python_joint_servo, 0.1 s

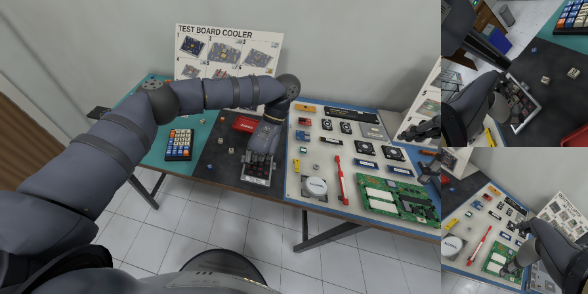R joints 82 94 -59 135 -102 82 -129, 400 -370 1038, 1 0 -100, 99 -17 1, 96, tips 15 -12 123, 21 106 124, 4 106 125, -13 107 122, -28 104 102. L joints 86 -2 -92 67 109 -106 -131, 463 -48 882, 14 -6 -99, 92 -37 15, 23, tips 17 -20 107, 16 -73 108, 6 -43 74, -10 -40 66, -21 -39 59. Torso joints 630. Base. Camera 124 12 1335, 61 10 -78, 16 -99 0
right.servo_j([1.437, 1.645, -1.032, 2.353, -1.781, 1.436, -2.253])
right.gripper.move(0.096)
right.move_thumb(0.015, -0.012, 0.123)
right.move_index(0.021, 0.106, 0.124)
right.move_middle(0.004, 0.106, 0.125)
right.move_ring(-0.013, 0.107, 0.122)
right.move_little(-0.028, 0.104, 0.102)
left.servo_j([1.508, -0.039, -1.609, 1.167, 1.899, -1.848, -2.279])
left.gripper.move(0.023)
left.move_thumb(0.017, -0.020, 0.107)
left.move_index(0.016, -0.073, 0.108)
left.move_middle(0.006, -0.043, 0.074)
left.move_ring(-0.010, -0.040, 0.066)
left.move_little(-0.021, -0.039, 0.059)
torso.move(0.630)
base.move(0.000, 0.000, 0.000)

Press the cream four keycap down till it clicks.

right.servo_j([1.436, 1.644, -1.032, 2.354, -1.782, 1.437, -2.251])
left.servo_j([1.518, -0.017, -1.605, 1.169, 1.929, -1.814, -2.180])
left.move_index(0.016, -0.075, 0.109)
